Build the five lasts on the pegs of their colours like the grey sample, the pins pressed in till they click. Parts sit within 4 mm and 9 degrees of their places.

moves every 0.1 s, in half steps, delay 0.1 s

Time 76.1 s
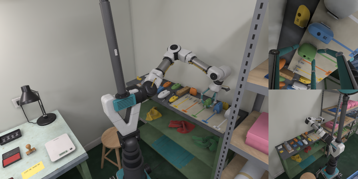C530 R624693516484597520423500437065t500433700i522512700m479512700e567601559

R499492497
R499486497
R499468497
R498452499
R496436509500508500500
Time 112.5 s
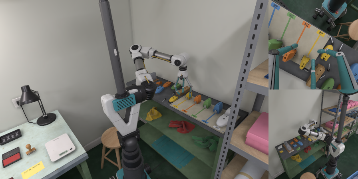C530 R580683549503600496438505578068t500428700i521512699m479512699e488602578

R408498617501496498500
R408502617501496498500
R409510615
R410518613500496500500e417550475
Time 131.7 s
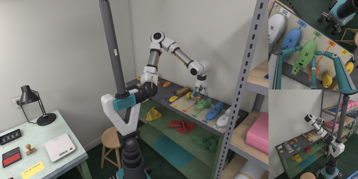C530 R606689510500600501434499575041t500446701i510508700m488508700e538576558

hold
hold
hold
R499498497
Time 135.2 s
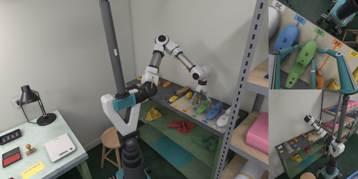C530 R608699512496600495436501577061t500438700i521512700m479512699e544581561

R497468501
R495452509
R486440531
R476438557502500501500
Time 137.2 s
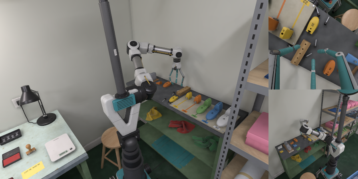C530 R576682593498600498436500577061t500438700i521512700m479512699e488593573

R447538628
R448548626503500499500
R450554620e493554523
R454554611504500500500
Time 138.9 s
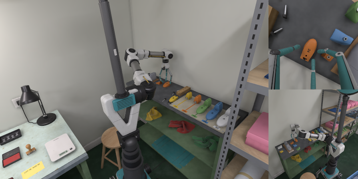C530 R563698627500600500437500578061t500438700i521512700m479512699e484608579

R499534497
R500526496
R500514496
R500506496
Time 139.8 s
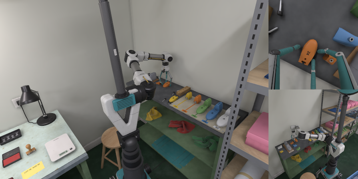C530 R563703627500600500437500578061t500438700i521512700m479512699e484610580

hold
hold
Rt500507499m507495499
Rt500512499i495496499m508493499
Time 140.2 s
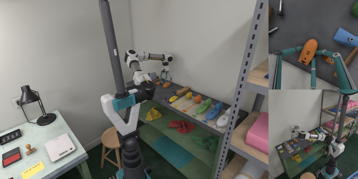C530 R563703627500600500437500578043t500449700i514508700m487509700e484610580

Rt500515499i493495498m510492498
Rt500518498i491493497m511490496
Rt500521498i490491496m511487494
Rt500522497i489489494m509486494
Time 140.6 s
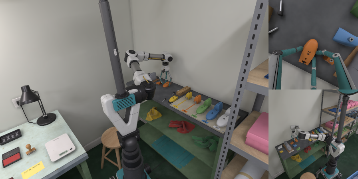C530 R563703627500600500437500578040t500451699i513509700m489509701e484610580

hold
hold
Rt500502501i499496500m501496499
Rt500504501i499494500m501494498
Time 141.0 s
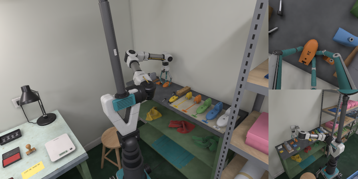C530 R563703627500600500437500578040t500451699i512509700m488510700e484610580

Rt500506501i499491499m502491497
R500496496t500510499i497490498m504489496
R501490492t500514498i496489497m506488496
R504480484t500517498i495490497m507488496
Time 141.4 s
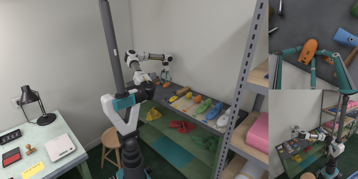C530 R563703627500600500437500578041t500448700i513506700m487507699e484610580

R509462471
R512444457
R518424441
R522408425e504446478
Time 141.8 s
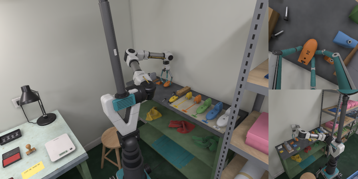C530 R565694620500600500437500578041t500448700i513507700m488507699e483606578

R528400410500502500500e508436473
R531400401
R535412391
R538426384
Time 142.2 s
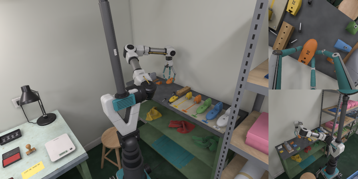C530 R570680605500600501438499578041t500448700i513507700m488507699e483595573

R541446375498502499500
R542462366e531458482
R544478361499502502500
R546488357499502502500
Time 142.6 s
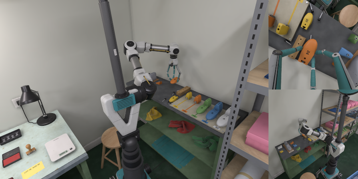C530 R576674588500600501438499579041t500448700i513506700m488506699e486588569

R547494355
R547498353498504499500
R547502355e562468489
R547506355e571466487
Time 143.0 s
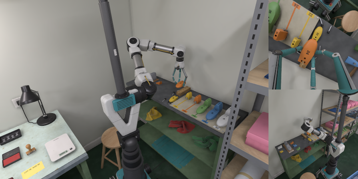C530 R584674566499600501439499580041t500448700i513506700m488506699e494582567

R546512357
R546518357498502499500
R542526368
R537534381
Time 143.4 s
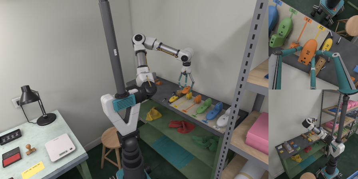C530 R592677542499600501440499580041t500448700i513506700m488506699e506576564

R529542402497502501500
R524548421e576494491
R515552448e563500492
R508552467e549502495
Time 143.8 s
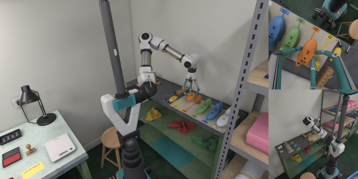C530 R596685530499600501441499581040t500448700i513506700m488506699e518575562

R502542484e533508502
R501532492501500498500e524508505
R500518496
hold
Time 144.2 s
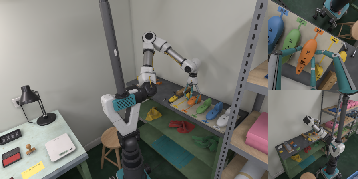C530 R596690529499600501441499581040t500448700i513506700m488506699e522575562

hold
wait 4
R500500500
R501502503497500501500
R504506506495502502500
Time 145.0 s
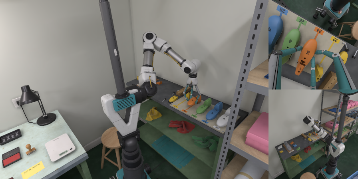C530 R596691530499600500441499581040t500448700i513506700m488506699e522576562

R505508508495502502500
R505510510495502502500
R503512508
R503516503
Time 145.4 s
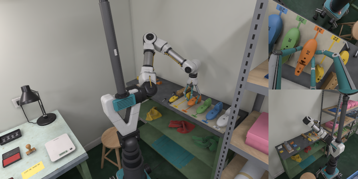C530 R597693531498600498442501581040t500448700i513506700m488506699e523578564

R503520499
R501526498500498500500
R500528496
R500524496
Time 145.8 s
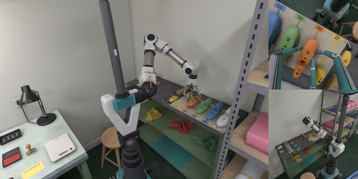C530 R598697531498600497441501581040t500448700i513506700m488506699e525579565

R500518496
R499510497
hold
hold
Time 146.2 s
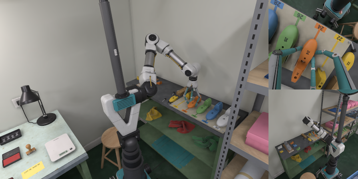C530 R598700531498600497441501581040t500448700i513506700m488506699e526579565

hold
Rt500491500i509505500m491505500
Rt500485499i511506499m489506499
Rt500480499
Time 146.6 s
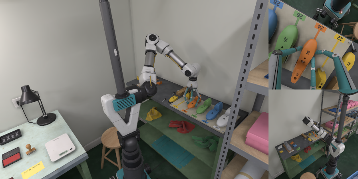C530 R598700531498600497441501581047t500445700i516508700m485508699e526579565

Rt500493500i507505500m493505500
Rt500505500i500501500m499501501
Rt500510500i498500500m502500501
Rt500507500i497499500
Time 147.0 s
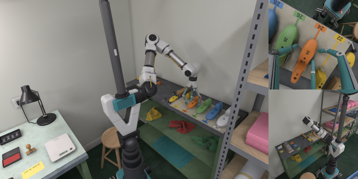C530 R598700531498600497441501581066t500436699i524513699m476513699e526579565

hold
Rt500502500
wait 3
R499494497
R499486497
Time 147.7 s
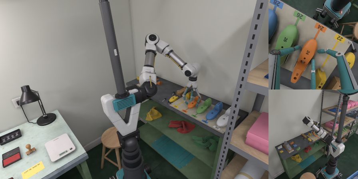C530 R598700531498600497441501581059t500442699i521512699m479513699e526579565

R495470502
R488452510
R473434526501498498500
R455426545
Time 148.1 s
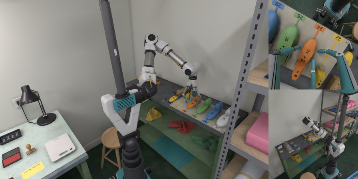C530 R596694533498600497441501581059t500442699i521512699m479513699e521578565

R437434564503496499500e395494501
R423450578503496499500e387500500
R416480586503494499500
R415506588503494499500
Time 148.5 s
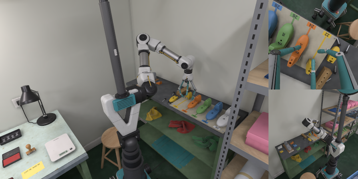C530 R586686544499600498439501579059t500442699i521512699m479513699e503578565

R423536580
R433556569504496500500
R451558550
R466548534
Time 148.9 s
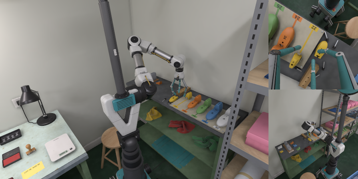C530 R576691555500600499437501578059t500442699i521512699m479513699e491582566

R480528518
hold
hold
R499500497
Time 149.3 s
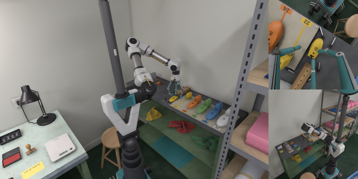C530 R573697559500600500437500578059t500442699i521512699m479513699e489584567

hold
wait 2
Rt500501501
Rt500522505i496499503m504497503
Rt500556508i489497508m510493509
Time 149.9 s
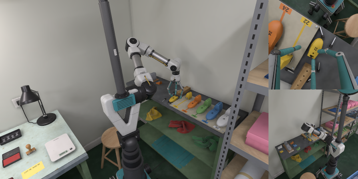C530 R573697559500600500437500578055t500447701i521512700m479512700e489584567

Rt500589498i482495511m516490512
Rt500604474i478494509m518489509
Rt500575470m512492504
Rt500544473m509494500
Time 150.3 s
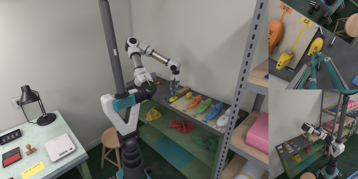C530 R573696559500600501437500578041t500563685i501508713m491504714e489583567

Rt500510493i497498500
Rt500494504i487492493m511494494
Rt500467518i499496481m507497477
Rt500443522i505498454m500502452
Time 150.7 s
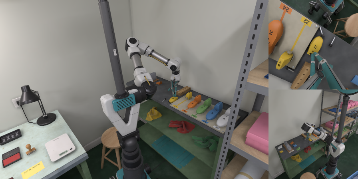C530 R573696559500600500437500578038t500564684i497505708m498494707e489584567

Rt500437518i515502444m489513443
Rt500462506i515503457m487513463
Rt500476505i507505478m494509483
Rt500490500i505504495m496504494
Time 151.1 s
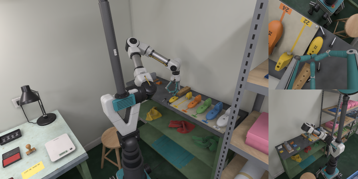C530 R573697559500600500437500578009t500506699i512507652m489506652e489584567

Rt500494500i502501494m497502494
hold
R498498493500502500500
R498502489500504500500
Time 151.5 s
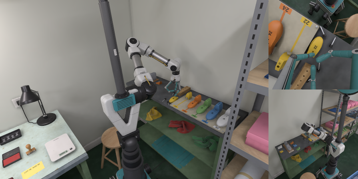C530 R573697559500600500437500578009t500500699i514508646m486508646e489584567

R497506486
R497512486500504500500e511502504
R497512490
R498510495
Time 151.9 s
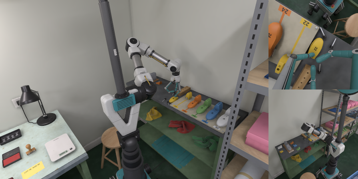C530 R572698557500600500439500579009t500500699i514508646m486508646e490584567

hold
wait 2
R502500501t500499501
R502500505
R504500517
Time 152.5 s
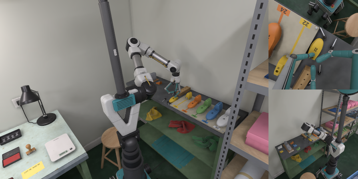C530 R572699557500600500439500579009t500501699i514508646m486508646e490584567

R507500526
R507498526
R507494522
R502480511
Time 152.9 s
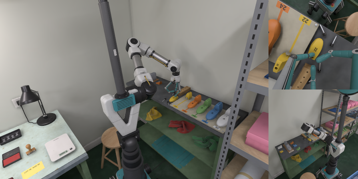C530 R574699561500600499439500579009t500500700i514508646m486508646e491585568

R500464504
R500454500
R499454497
R500468496
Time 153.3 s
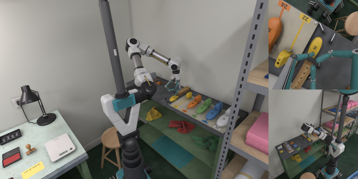C530 R574694562500600500439500579009t500500700i514508646m486508646e489584567

hold
hold
hold
hold
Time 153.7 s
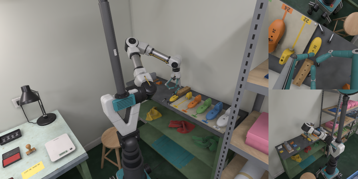C530 R574692562500600500439500579009t500500700i514508646m486508646e488583566

R495504492
R491512484
R492518471500498500500
R497522458e522492500
R505522448e533490502
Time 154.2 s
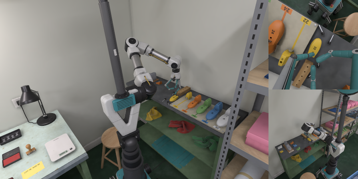C530 R573694559500600500439500579009t500500700i514508646m486508646e489583566

R510522446
R512522457
R509526471
R503526486e534484494
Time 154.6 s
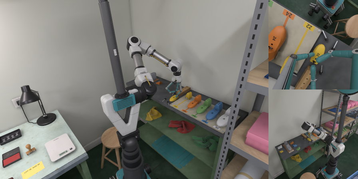C530 R574697553500600500438500579009t500500700i514508646m486508646e494582567

R497524497e536468479
R493516506e526468478
R489510511
R485506516
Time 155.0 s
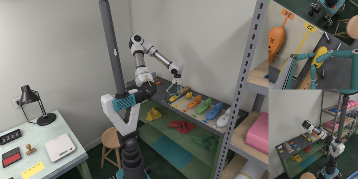C530 R574701553500600500438500579009t500500700i514508646m486508646e498577563

R485504518
R487498512
R492490505t500501499
R497476501
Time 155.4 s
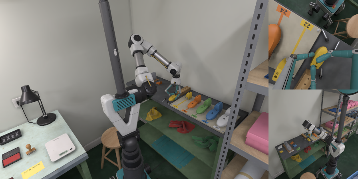C530 R572702555500600500438500579009t500499700i514508646m486508646e495578563

R501460498
R503452499
R503454499
R501466498
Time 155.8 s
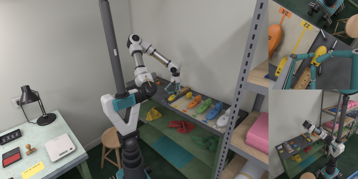C530 R572696556500600500438500579009t500501699i514508646m486508646e492576562

hold
hold
hold
hold
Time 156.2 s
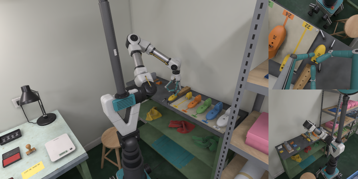C530 R572694556500600500438500579009t500501699i514508646m486508646e491576561

R502492507502508501500
R502484516502518501500
R505476536501536498500
R507472554501554498500e482536525
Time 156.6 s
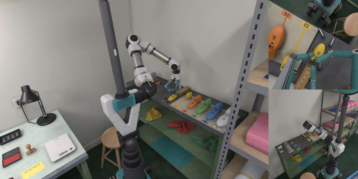C530 R573692559500600500448500585009t500501699i514508646m486508646e490577562

R509478572500568500500
R512490580502576501500
R512510580502578501500
R511528577502574501500
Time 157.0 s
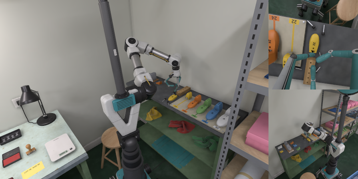C530 R575690570500600500479500598009t500501699i514508646m486508646e487586568

R508536563502562501500
R506536545502546501500
R504526523
R501512509
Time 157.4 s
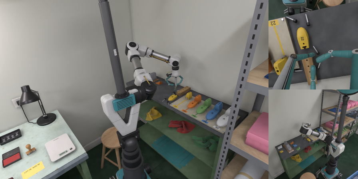C530 R576696579500600500508500600009t500501699i514508646m486508646e488594573

hold
R499498497501502498500
R499498497
hold
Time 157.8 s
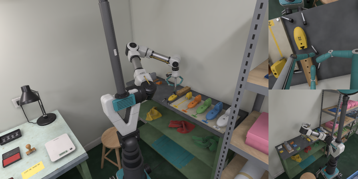C530 R576697579500600500510500599009t500501699i514508646m486508646e488594574

hold
hold
R499506497e512500502
R499516497
R500528496
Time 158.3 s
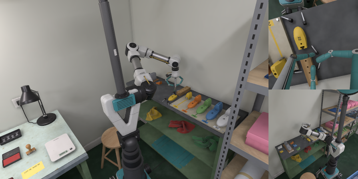C530 R576698579500600500510500599009t500501699i514508646m486508646e488594573

R499536497499500502500
R498532499
R496524500
R489512502
